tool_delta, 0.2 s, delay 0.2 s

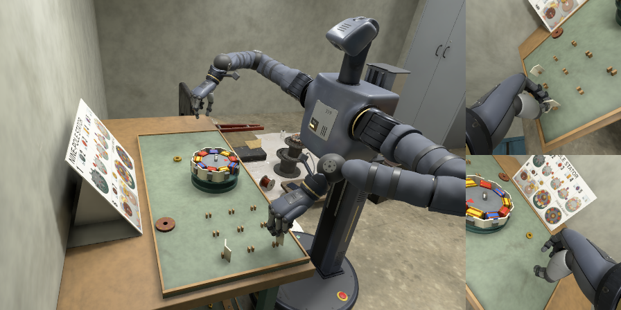R -84 453 1139, 0 100 -1, -73 0 -68, 20, tips 15 22 124, 15 72 126, 6 44 74, -10 40 66, -21 39 59. L 173 556 605, 0 100 -1, 95 0 31, 0, tips 15 -41 124, 24 -52 126, 6 -53 125, -10 -40 61, -21 -40 55. Base. Camera 628, 4 48 87, 100 -9 0

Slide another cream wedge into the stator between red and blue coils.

R500500500500500500499t500500500i500500500m500500500r500500500l501500500 L540499427502501549500t502488496i498506498m499506497r500499496l500500498 B500500500
